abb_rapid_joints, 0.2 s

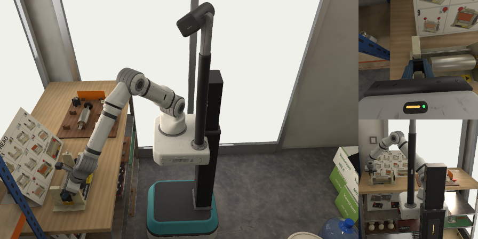R joints -53 40 95 -54 35 94, 538 458 92, 58 0 -82, 1 -100 1, 24. Torso joints 556. Base. Camera 84 1231 1099, -4 -78 -62, -100 4 1
MoveAbsJ [-52.7,40.0,94.6,-53.7,34.5,94.3], vmax, fine, tool0;
g_MoveTo 24.5;
Set_torso [555.8];
Set_base [0.0,0.0,0.0];

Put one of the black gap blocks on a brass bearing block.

MoveAbsJ [-52.6,40.0,94.6,-53.6,34.5,94.2], vmax, fine, tool0;
g_MoveTo 39.5;
Set_base [-0.1,0.0,0.0];
